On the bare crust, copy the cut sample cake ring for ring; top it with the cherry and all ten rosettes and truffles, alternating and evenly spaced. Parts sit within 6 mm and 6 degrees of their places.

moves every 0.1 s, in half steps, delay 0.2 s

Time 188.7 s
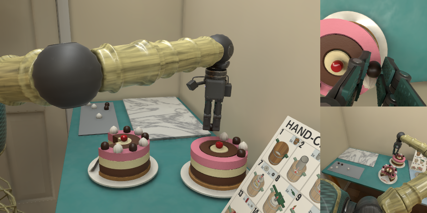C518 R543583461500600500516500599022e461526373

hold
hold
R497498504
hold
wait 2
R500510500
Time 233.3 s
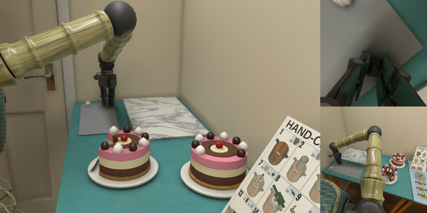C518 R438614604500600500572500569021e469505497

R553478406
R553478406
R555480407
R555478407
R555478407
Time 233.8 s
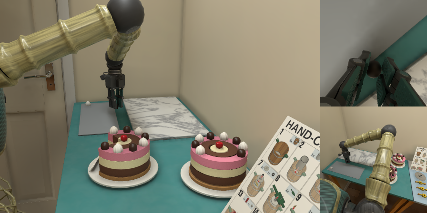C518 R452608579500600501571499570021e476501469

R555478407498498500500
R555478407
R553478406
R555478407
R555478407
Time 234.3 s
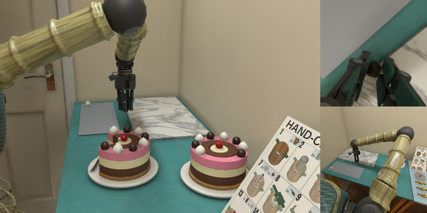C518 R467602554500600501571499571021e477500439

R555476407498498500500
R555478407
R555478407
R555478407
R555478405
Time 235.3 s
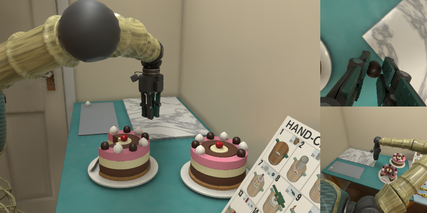C518 R497591502500600501570499572021e465512385

R557476407
R557478407
R555478407498498500500
R555476407
R555476407
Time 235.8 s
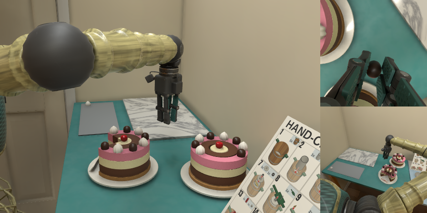C518 R512585476500600501570499572021e456521368

R555476407
R555476407
R557476407
R555480407498498500500
R555484409
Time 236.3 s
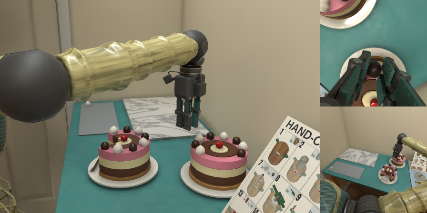C518 R526579451499600501569499572021e449530358

R546498419
R537518438
R524528460
R514526480498500498500
R505516493
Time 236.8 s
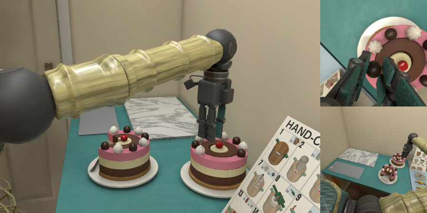C518 R539580429499600501568500573021e446535354

hold
R495498505
R495496507
hold
hold
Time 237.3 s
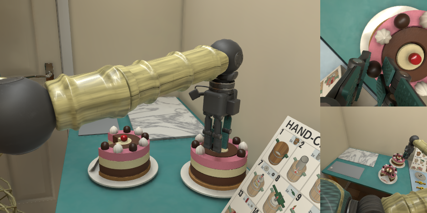C518 R540584427500600501568500573021e446535353

hold
R495498507
R494498509
hold
hold
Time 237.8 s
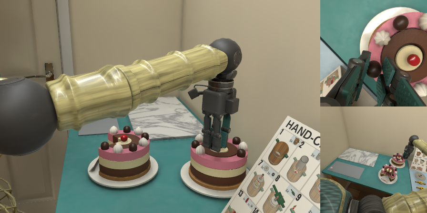C518 R540583428500600500568500573021e446535354

hold
hold
R500510498
R503520496
R503530494
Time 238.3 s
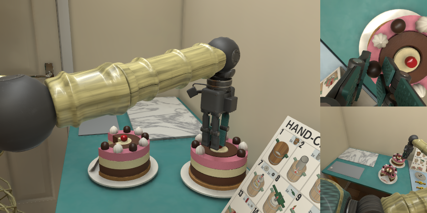C518 R539583429500600500568500573021e446535354

R503532496
R500526498
R500518498
R500510498
hold
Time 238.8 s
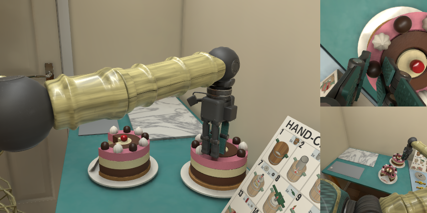C518 R540590428500600500568500573021e446537353

hold
hold
hold
hold
hold
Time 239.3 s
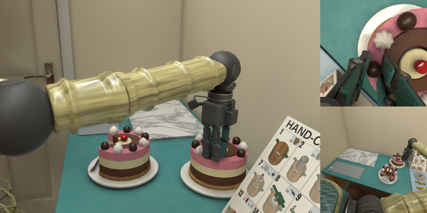C518 R540591428500600501568500573021e446537353

hold
hold
hold
R498498502
hold
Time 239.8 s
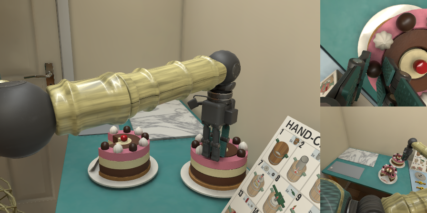C518 R540590428500600500568500573021e446537353

R498500502500500500510
R497500504
R498490502
R500472500
R494452509500504500500
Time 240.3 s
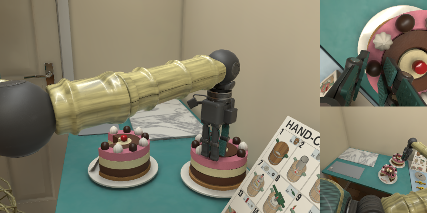C518 R540590428500600500568500573032e446537353

R481434525500508500500
R464444546498514500507e505488507
R447476571498524500500e508492510
R438504588500528502500e508492510
R435512591500530502500
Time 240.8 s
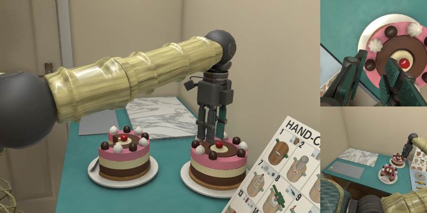C518 R534577435501600500574500567036e447533355

R435514591500530500500
R436514589500530500500
R436514587502530502500
R436514587502530502500
R438516586502530500500
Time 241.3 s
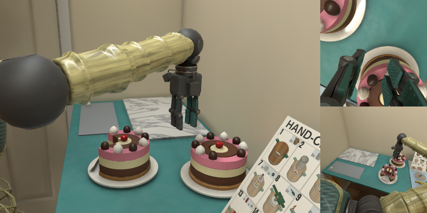C518 R517580460501600499590500544039e451526361

R439516584502530500500
R439514584502530502500
R436512589502530502500e528464552
R433512591502530500500e529464559
R433512591502530500500e528460565
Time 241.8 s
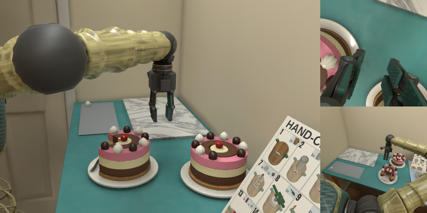C518 R500584483500600499599500516039e458515374

R436512589502530500500e527454571
R438512590502530500500e528456577
R435512591502530500500e527458583
R435512591502530500500e523460588
R436514589500530500500e522460594
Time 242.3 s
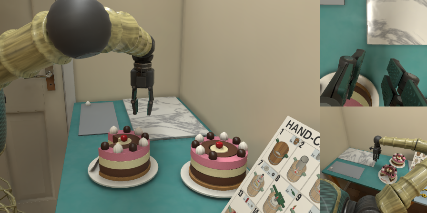C518 R483587508500600499599500488039e466503394

R436514589500530500500
R436512589502530500500
R434512589502530500500
R436512589502530500500
R437512592502530500500
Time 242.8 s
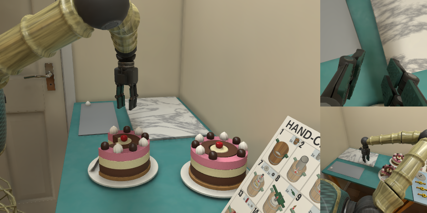C518 R464591534500600499591499458039e470491422

R435512591502530500500
R436512589502530500500
R436512589502530500500
R436512589502530500500e487488609
R435512591502530500500
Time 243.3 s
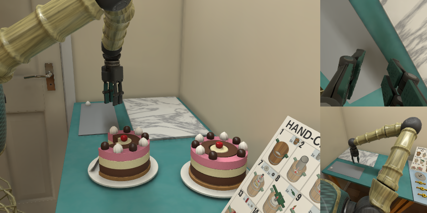C518 R448594556500600499577499437039e468483453

R435514591502530500500
R435512591502530500500
R436512589502530500500
R436512589502530500500
R438512590502530500500
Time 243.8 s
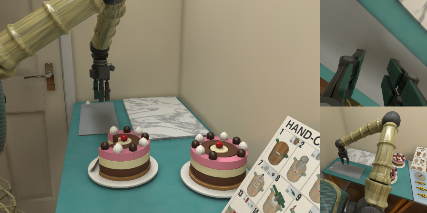C518 R431597580500600500556499417039e461480483

R438512590502528500500
R438514588500528500500
R444514577500526500500
R453518564502520500500
R466518546502512500500
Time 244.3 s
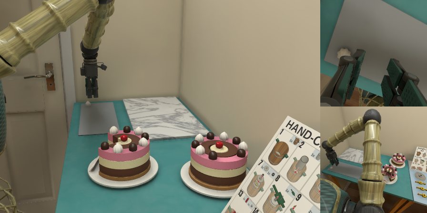C518 R414601604500600499532499405039e448481509

R480518529502506500500
R489512516
hold
R500500502
hold
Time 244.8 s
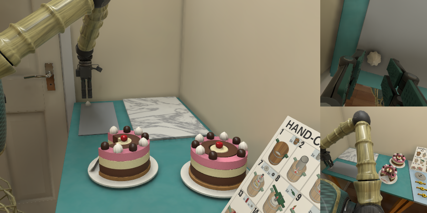C518 R407605613500600500524500403039e444484518

hold
hold
R500500498
R503502496
R503502494
hold
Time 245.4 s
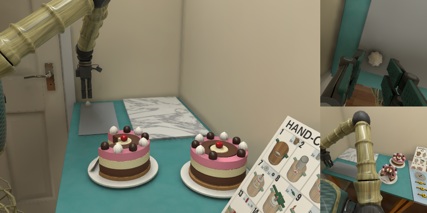C518 R408605613500600500524500403039e444484517

hold
hold
R502514500
R502530500
R502538500
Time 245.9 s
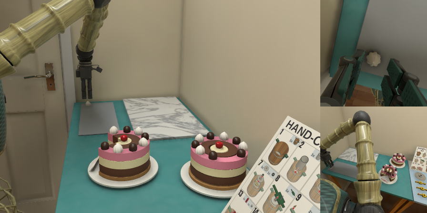C518 R408606612500600500524500403039e445484517

R500538500
R500530500
R500520498
R500510500
hold
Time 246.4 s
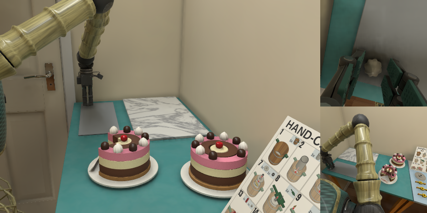C518 R408615612500600500524500403039e445488520

hold
R498498500500500500484
hold
R500500500
hold
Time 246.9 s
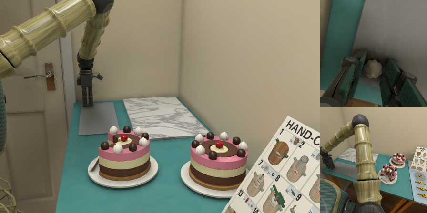C518 R408615612500600500524500403026e445489521

R500498500
R503482496500500500496
R509466487
R528462461
R550470434
R563478419500502500500
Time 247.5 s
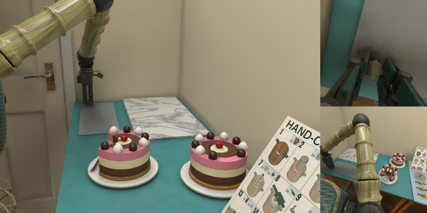C518 R410610610500600500524500403025e447485515

R568482415
R566484415
R566484413
R566482413
R568482413
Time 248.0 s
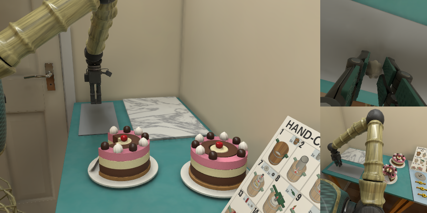C518 R429604586500600501523501403024e457479490

R566482413
R566484413498502500500
R568484415
R568484413
R566482413
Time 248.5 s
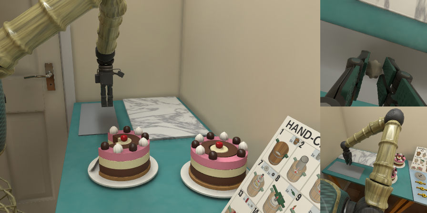C518 R445600564500600501522501403024e464478461

R566482415
R568484415
R568484413
R568482413498502500500
R568482413
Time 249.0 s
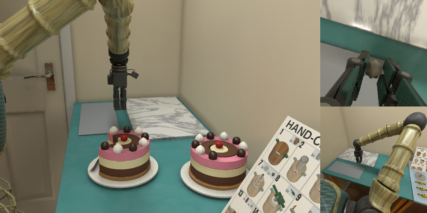C518 R463596540500600501522501403024e465480432

R568482415
R568482415
R568482413
R568482413
R568482415
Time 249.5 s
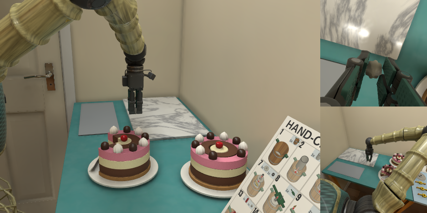C518 R482591516500600501522501402024e462487405

R568482415498502500500
R568482413
R568482413
R568482415e480542435
R568482413e481542439
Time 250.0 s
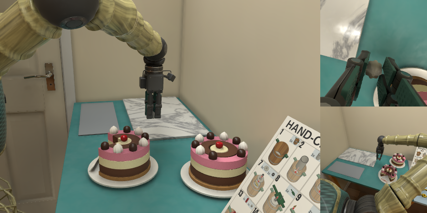C518 R500587493499600501521501402024e456496384

R568480413500502498500e480536447
R568480415e480530455
R568482415e483530462
R570482414e488528469
R568482413e489526473
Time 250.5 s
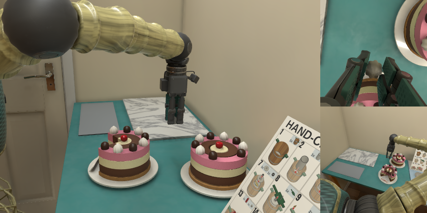C518 R518582469500600501520501402024e451507369

R568480413
R568480413
R568482413498502500500
R567486417
R562492421
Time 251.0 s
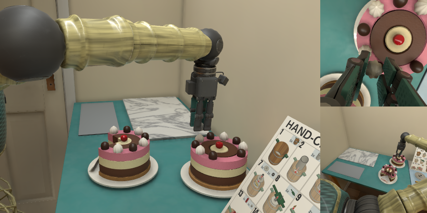C518 R538578443499600501520501402024e448514362

R552510435
R538526452
R523530474
R511524488
R503510496
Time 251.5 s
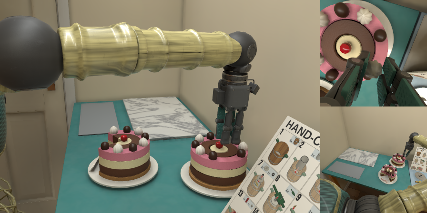C518 R550581427499600501519501402024e449516362

hold
hold
R495496507
hold
hold
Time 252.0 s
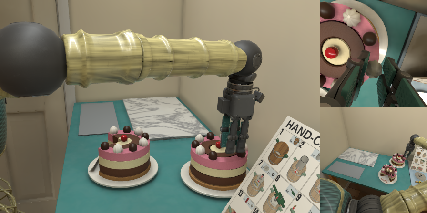C518 R551584426499600500519501402024e449516362

R495496507
R494498509
R495498507
hold
hold
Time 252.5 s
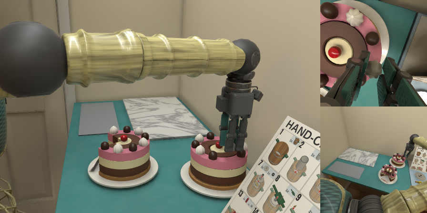C518 R550583427500600500519500402024e449516362

R498502500
hold
R500508498
R503516496
R503524496
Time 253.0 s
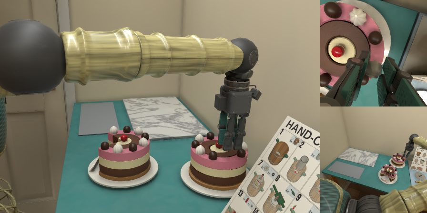C518 R550583428500600500519500402024e449517362

R500530498
R500530498
R500522498
R500512498
R498504502
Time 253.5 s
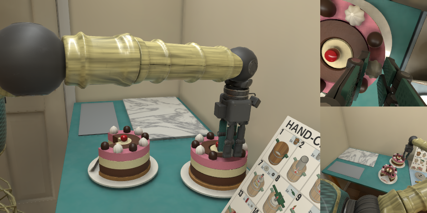C518 R550590427500600500519500402024e450519362

hold
hold
hold
hold
hold
